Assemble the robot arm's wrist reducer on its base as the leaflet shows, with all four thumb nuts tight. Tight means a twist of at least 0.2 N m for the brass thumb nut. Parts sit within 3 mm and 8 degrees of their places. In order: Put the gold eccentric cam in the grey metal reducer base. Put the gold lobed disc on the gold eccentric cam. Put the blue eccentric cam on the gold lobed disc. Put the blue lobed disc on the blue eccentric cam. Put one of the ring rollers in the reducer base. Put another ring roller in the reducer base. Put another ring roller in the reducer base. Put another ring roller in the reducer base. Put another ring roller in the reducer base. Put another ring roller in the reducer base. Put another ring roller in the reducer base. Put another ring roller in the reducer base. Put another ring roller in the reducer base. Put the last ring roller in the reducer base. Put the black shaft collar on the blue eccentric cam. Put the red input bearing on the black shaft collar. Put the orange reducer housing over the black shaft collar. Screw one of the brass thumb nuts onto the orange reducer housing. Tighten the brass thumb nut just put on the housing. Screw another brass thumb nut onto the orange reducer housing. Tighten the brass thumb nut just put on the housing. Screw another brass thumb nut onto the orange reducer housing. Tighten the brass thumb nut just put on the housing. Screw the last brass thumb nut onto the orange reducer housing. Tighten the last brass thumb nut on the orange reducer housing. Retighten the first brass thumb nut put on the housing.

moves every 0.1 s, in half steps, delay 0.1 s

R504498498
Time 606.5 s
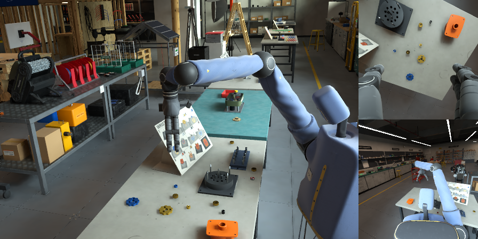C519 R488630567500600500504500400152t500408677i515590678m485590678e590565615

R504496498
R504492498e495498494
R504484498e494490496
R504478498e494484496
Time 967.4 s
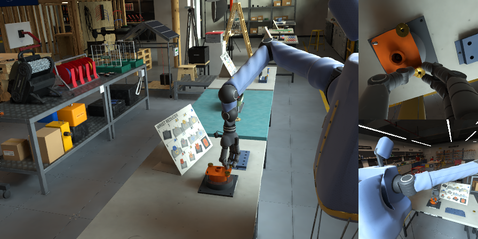C519 R554689616499600499566501575014t500481676i515516677m485519678e618560691

R501496497500592500500e509506504
R502496499500594500500
R501496497500594500500e509508504
R501496497498594501500
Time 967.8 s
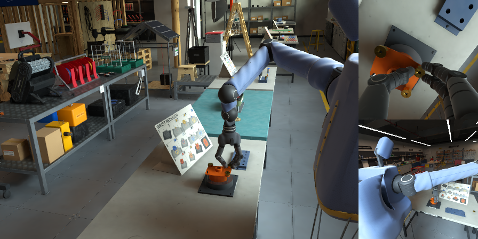C519 R554689616500600500599500515014t500481676i515516677m485519678e619561691

R501496497498594501500e511506504
R501496497500594500500
R501496497500596500500
R501496497500594500500e512508505
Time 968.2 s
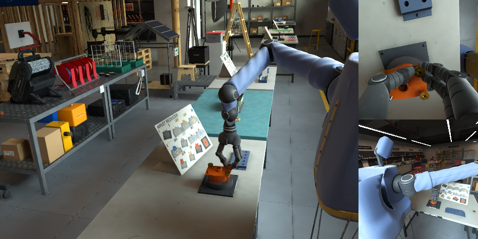C519 R554689617500600500581500441014t500481676i515517677m485518678e619562692

R501496497500592500500
R501496497500594500500e508506503
R501496497498594501500
R500496496498594501500e511506504
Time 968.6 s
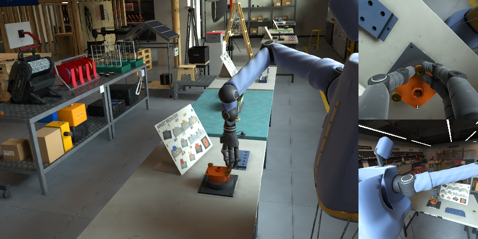C519 R555689617500600500523500403014t500481676i515517677m485518678e620563692

R500496496500594500500
R500496496500594500500
R500496496500594500500e508508503
R500496496500592500500
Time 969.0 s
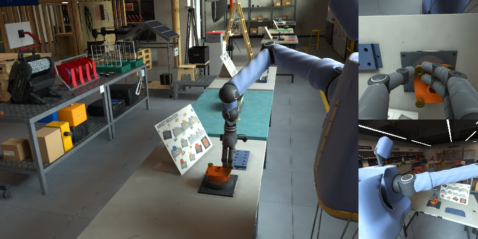C519 R555689617500600499456499410014t500481676i515516677m485518678e621564692

R498496496500594500500e505504502
R498496496498594501500
R498496496498594501500e511504504
R498496496500594500500
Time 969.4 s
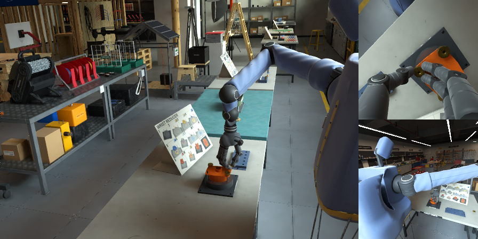C519 R555689616500600499412500452014t500480676i515516677m485518678e621565693

R498496496500592500500
R498496496500584500500e508508503
R499496498501568502500t500507498i500498500m500495499
R499496498501540502500t500502500i500499500m500498500
